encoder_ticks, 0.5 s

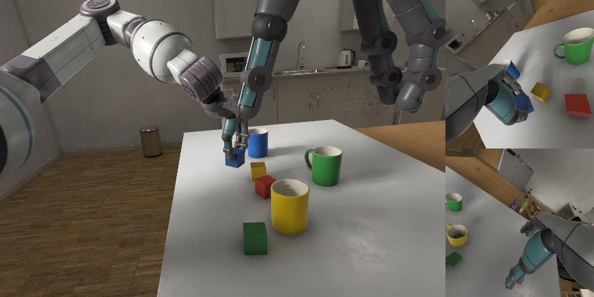R joints 146 47 -75 112 -101 96 -117, 709 -140 331, 0 0 -100, 100 0 0, 119, tips 21 -14 152, 30 130 154, 6 130 155. L joints 0 129 32 123 75 -77 116, 685 356 93, -1 -1 -100, -60 -80 1, 40, tips 21 -26 153, 30 -85 155, 6 -87 154. Torso joints 268. Camera 594 -373 373, 7 94 -35, 99 -9 -7
3710,2579,1194,3319,904,3141,716,119,21,-14,152,30,130,154,6,130,155,2051,3521,2408,3442,2906,1168,3363,40,21,-26,153,30,-85,155,6,-87,154,268

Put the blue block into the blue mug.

3710,2579,1194,3318,903,3142,715,119,21,-14,152,30,130,154,6,130,155,2118,3425,2386,3316,2907,1273,2999,25,23,-47,149,30,-71,151,6,-80,152,268
